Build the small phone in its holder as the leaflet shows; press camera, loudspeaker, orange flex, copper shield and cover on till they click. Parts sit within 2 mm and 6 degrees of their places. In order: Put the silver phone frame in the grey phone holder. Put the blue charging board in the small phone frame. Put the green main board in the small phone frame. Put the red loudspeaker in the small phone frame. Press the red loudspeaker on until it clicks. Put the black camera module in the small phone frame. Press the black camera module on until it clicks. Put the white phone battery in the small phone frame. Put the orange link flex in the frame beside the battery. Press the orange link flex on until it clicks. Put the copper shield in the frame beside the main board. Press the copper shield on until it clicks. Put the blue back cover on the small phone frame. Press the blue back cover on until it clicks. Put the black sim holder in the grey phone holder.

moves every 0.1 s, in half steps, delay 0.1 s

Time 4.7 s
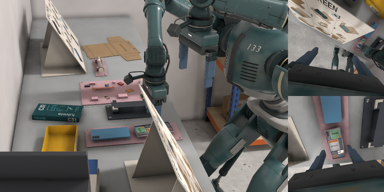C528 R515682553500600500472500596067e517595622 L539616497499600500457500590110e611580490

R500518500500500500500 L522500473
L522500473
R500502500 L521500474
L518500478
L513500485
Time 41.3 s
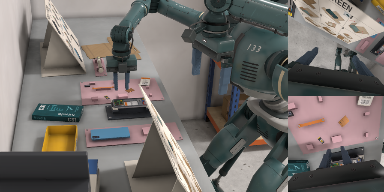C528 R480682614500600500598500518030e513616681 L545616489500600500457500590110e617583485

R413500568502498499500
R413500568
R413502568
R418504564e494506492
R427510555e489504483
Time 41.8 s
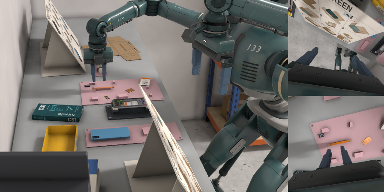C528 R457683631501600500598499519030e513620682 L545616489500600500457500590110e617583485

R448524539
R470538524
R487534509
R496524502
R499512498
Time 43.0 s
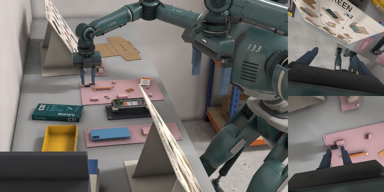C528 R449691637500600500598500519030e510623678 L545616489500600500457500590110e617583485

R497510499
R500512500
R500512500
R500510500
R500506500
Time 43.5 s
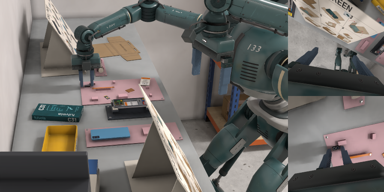C528 R448693637500600500598500519030e510624678 L545616489500600500457500590110e617583485

hold
hold
hold
R500500500498500501489
hold
hold
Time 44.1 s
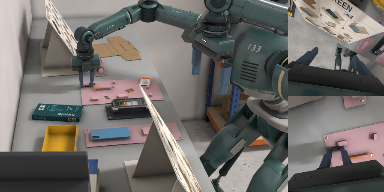C528 R448694637500600500598501519022e510624678 L545616489500600500457500590110e617583485

R500500500
hold
R500500500500502500496
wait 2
R502484499
R504466494
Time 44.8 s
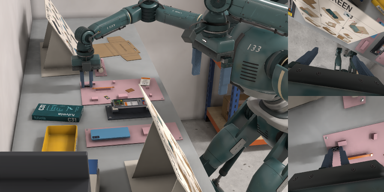C528 R448694637500600500598501518021e510624678 L545616489500600500457500590110e617583485

R513448478
R525444461
R540454437
R549474419e496474478
R556492411
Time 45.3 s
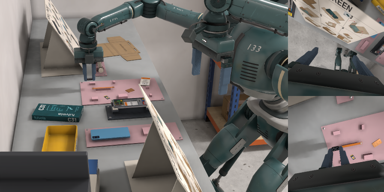C528 R455682626499600500598501518021e510618676 L545616489500600500457500590110e617583485

R557498409
R557500409
R555500410
R556500411500502500500
R558500411e488482441
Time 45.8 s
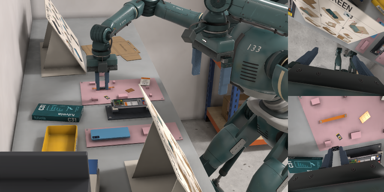C528 R470681603500600500598500518021e507615666 L545616489500600500457500590110e616583485

R555500412
R549500419
R538500441
R525500461
R511504481
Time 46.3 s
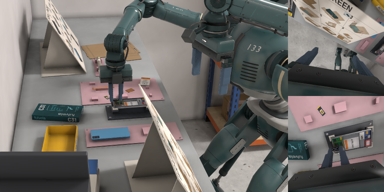C528 R483681583500600500599500517021e505612653 L545616489500600500457500590110e616583485

R504508494
R500510500
R500508500
hold
hold
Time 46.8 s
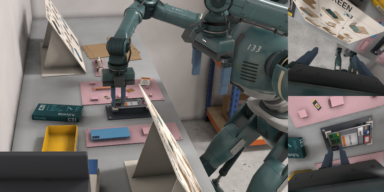C528 R484683581500600500599500517021e505613652 L545616489500600500457500590110e617583485

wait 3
R500504500
R499508498
R499510498
R500508500
R500504500
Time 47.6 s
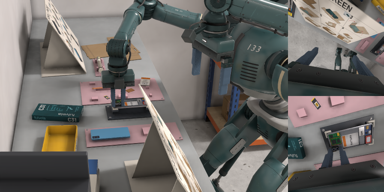C528 R484685581500600500599500517021e505614652 L545616489500600500457500590110e617583485

hold
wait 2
R500500500500500500510
R500500500500500500505
hold
hold
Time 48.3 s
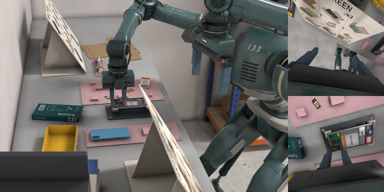C528 R484685581500600500599500517026e505614652 L545616489500600500457500590110e617583485

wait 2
R498496501
R495494503
R486496507
R479498511
R479502511
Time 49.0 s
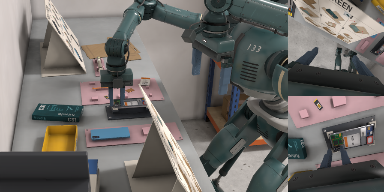C528 R481684582500600500599500517026e505614653 L545616489500600500457500590110e617583485

R484504508
R491506504
R496506502
R500506500
hold
hold
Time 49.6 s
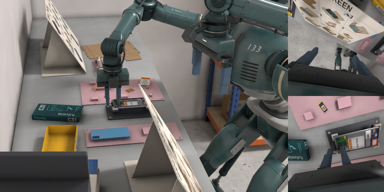C528 R479685584500600500599500517026e505615653 L545616489500600500457500590110e617583485

R500510500
R500514500
R500518500
R497520499
hold
hold
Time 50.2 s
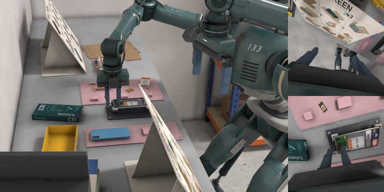C528 R479685584501600499599500517026e504615653 L545616489499600500457500590110e617583485

hold
R498506501
R500494500
R499492498
R499492498
hold
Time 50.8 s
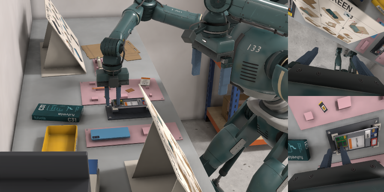C528 R479684583500600500599500517026e505615653 L545616489500600500457500590110e616583485

hold
R501494502500500500521
R504490507502502499500
R513490527504504500500
R524496548506506499500e511484539
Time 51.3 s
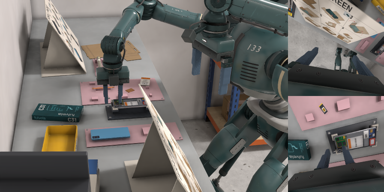C528 R480682586500600501599500516047e505614655 L545616489500600500457500590110e617583485

R535498574509510500500
R544498592513514498500
R548500601513514498500
R552500604515514499500
R551500602515514499500
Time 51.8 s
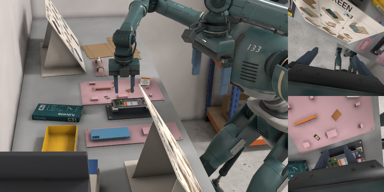C528 R491682609501599511600498505047e511612674 L545616489500600500457500590110e616583485

R551500602515516499500e538506580
R550500605515516499500e542512580
R551500602515514499500e546520578
R548504597513512500500e547538575
R541510587513512500500e543552568
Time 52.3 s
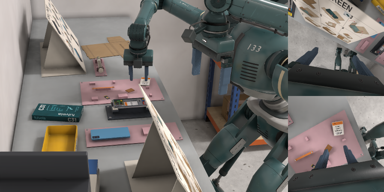C528 R504682636503597523600499491047e522617695 L545616489500600500457500590110e617583485

R530524565511510499500e532544546
R518536540e521530528
R507532519e510512511
R502522508e503504501
R499512503501500502500e499504498
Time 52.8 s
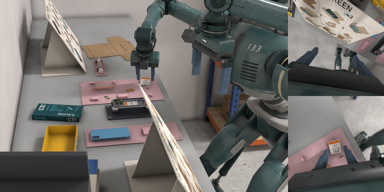C528 R508689646504596527599499487047e528624702 L545616489500600500457500590110e616583485

R500504500
hold
hold
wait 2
R498500505
R496502509498502501500
